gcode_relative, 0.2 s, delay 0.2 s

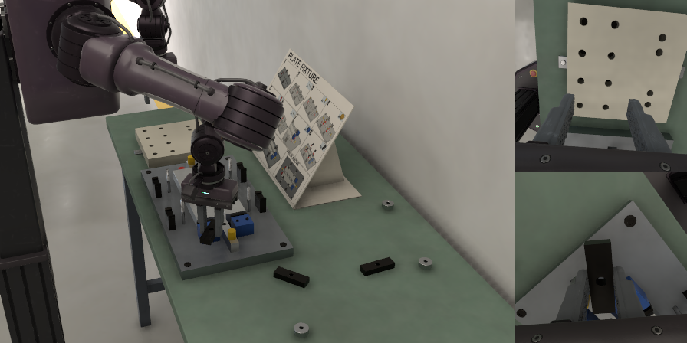R 287 -161 101, 0 0 -100, -80 60 0, 24. L 301 411 167, 0 0 -100, 100 0 0, 53. Base. Camera -27 -1352 963, 29 81 -50, 94 -33 0

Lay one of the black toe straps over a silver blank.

T1 G91 G1 X-10.5 Y36.5 Z10.0 A0.0 B0.0 C-15.6 S0.0
